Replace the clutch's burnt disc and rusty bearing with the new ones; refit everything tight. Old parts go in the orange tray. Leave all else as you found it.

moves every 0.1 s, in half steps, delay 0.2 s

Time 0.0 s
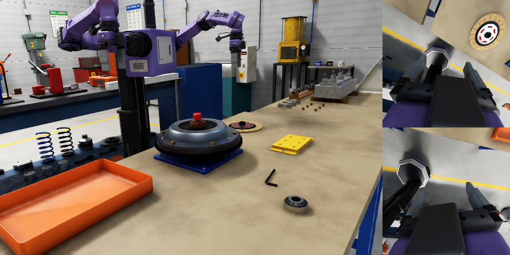C516 R427518516500600500468500405094e367486570 L555528609500600500468500405094e522465686

hold
B500500498
B500500492
B500500484
B500500475
R496500499 B500500467
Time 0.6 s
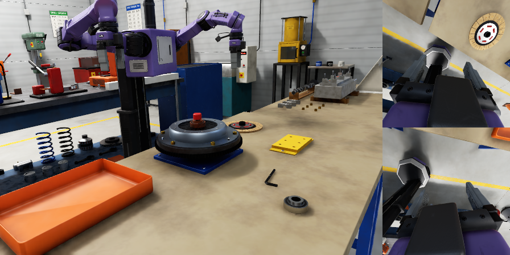C516 R425518516500600500466500406094e366486570 L554528607500600500466500406094e522465685

B500500460
L498500498 B500500453
B500500447
R498500502 B500500440
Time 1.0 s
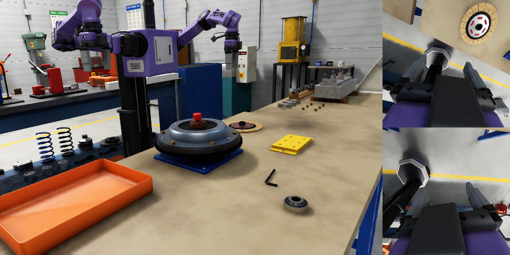C516 R409518518500600500457500410094e357486577 L546528595500600500457500410094e523465677

L498498500 B500500435
B500500430
B500500426
B500500422
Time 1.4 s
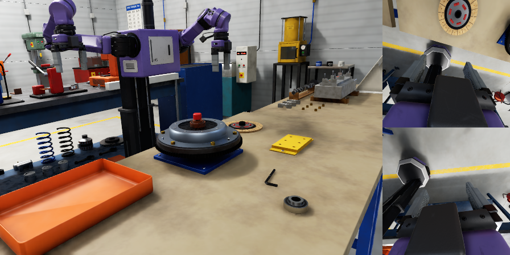C516 R377518526500600500439500421094e337486596 L527528572500600500439500421094e522465656

B500500420
B500500418
B500500416
B500500415
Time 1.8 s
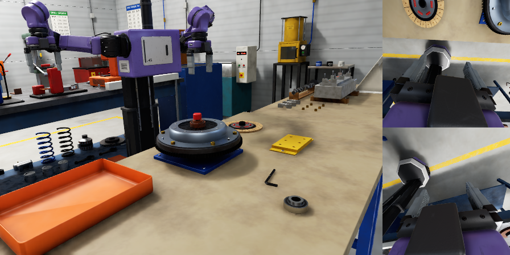C516 R348518540500600500424500435094e325486614 L505528554500600500424500435094e517465640

B500500416
R500498502 B500500418
L500500500 B500500420
B500500422
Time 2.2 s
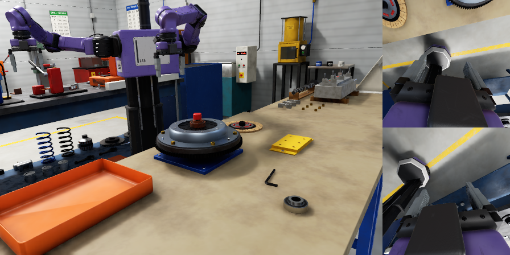C516 R314518569500600500409500459094e313486650 L469528539500600500409500459094e503465615

B500500425
B500500430
B500500435
B500500441
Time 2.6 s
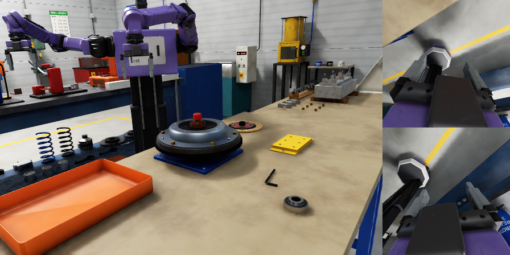C516 R294518598500600500402500481094e311486677 L438528534500600500402500481094e489465600

R502500498 L504500501 B500500447
B500500454
B500500460
B500500468
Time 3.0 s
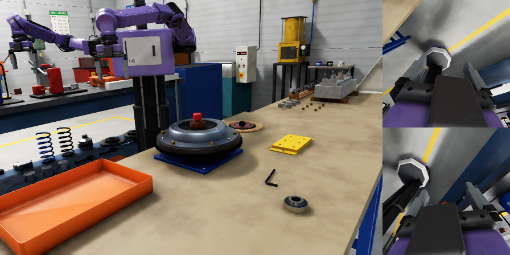C516 R285518619500600500400500495094e312486693 L418528534500600500400500495094e479465593

B500500475
R502498498 B500500484
R503498496 L504500499 B500500492
B502500498
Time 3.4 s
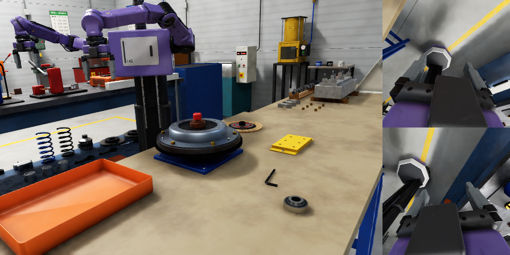C516 R280518633500600500400500505094e315486706 L405528536500600500400500505094e470465589

B508500500
B516500500
B525500500
B532500501
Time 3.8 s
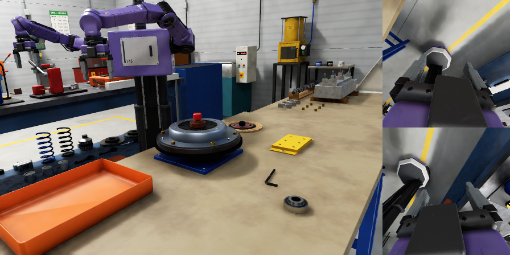C516 R280518631500600500400500505094e315486703 L405528534500600499400500505094e470465585

B540500501
B546500500
B552500500
B558500500
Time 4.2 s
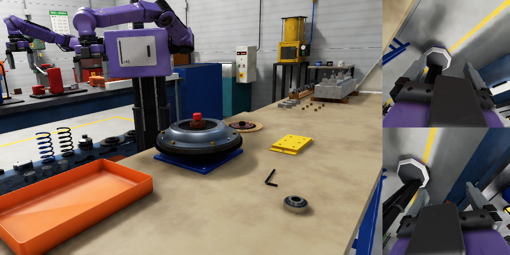C516 R279518616500600500400500505094e315486691 L404528519500600500400500505094e469465574

B563500500
B566500500
B568500500
B570500500
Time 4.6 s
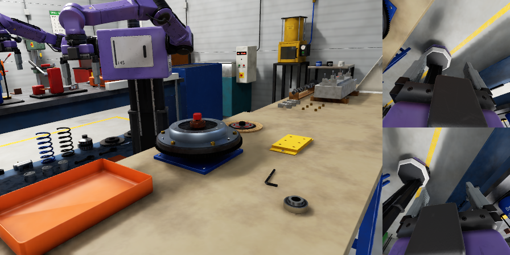C516 R278518591500600500400500505094e313486667 L403528494500600500400500505094e468465549

B572500500
B572500500
B570500500
B568500500
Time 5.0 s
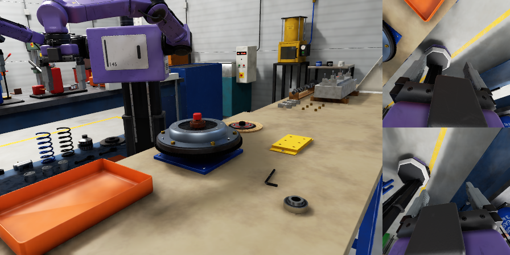C516 R276518556500600500400500505094e311486629 L401528459500600500400500505094e466465512

B566500500
B562500500
B557500500
B552500500
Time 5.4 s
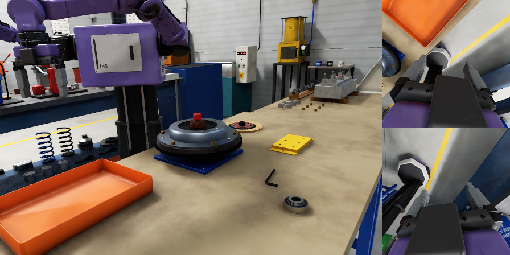C516 R275518528500600500400500505094e310486601 L399528430500600500400500505094e464465483

B546500500
B539500500
B531500500
B523500500
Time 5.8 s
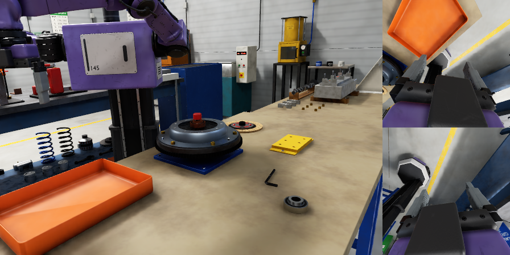C516 R274518509500600500400500505094e309486584 L398529412500600500400500505094e464465467

B516500500
hold
B502500503
B500500511
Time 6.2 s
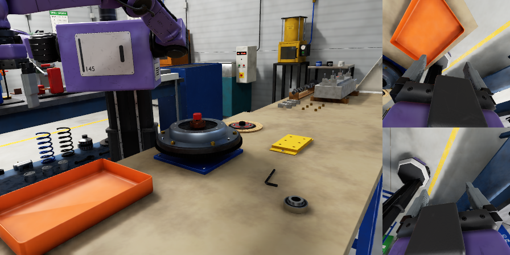C516 R273518500500600500400500505094e308486573 L398529403500600500400500505094e463465456

B500500522
R503500496 B500500534
R503500492 L505502497 B500500543
B500500551
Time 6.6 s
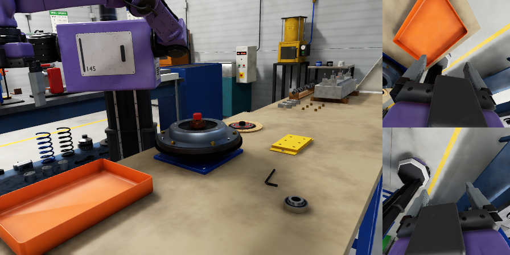C516 R276518492500600500400500499094e307486566 L406528402500600500400500499094e468465458

L504500501 B500500559
B500500566
R502498500 B500500572
L504500499 B500500576
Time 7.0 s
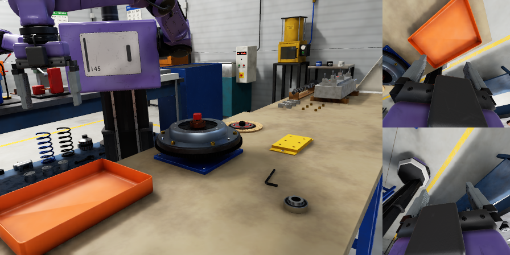C516 R286518466500600500402500482094e304486545 L430528401500600500402500482094e481465467

B500500579
B500500580
R502500500 B500500580
B500500579
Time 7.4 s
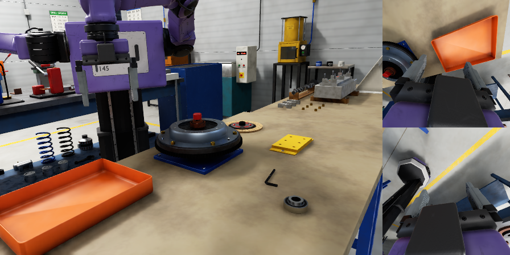C516 R307518436500600500408500460094e305486517 L462528406500600500408500460094e497465482

B500500577
B500500573
B500500568
R498498502 B500500561
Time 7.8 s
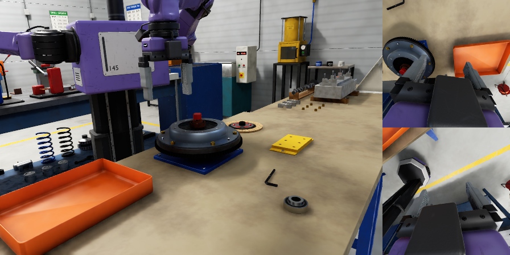C516 R331518414500600500419500442094e311486496 L489528416500600500419500442094e506465496

L498498502 B500500553
B500500545
R498500502 B500500536
L498500500 B500500526
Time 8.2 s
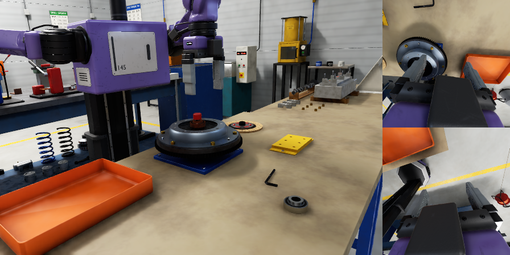C516 R356518399500600500431500428094e323486473 L511528431500600500431500428094e513465514

R498500502 L498500498 B500500515
R496500501 L496500497
hold
hold
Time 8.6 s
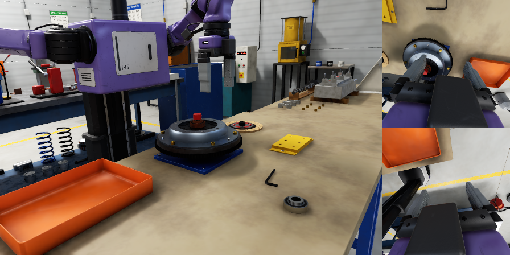C516 R363518396500600500435500424094e327486468 L516528435500600500435500424094e514465519

hold
hold
L498506514500500500460
L491514531500500500460
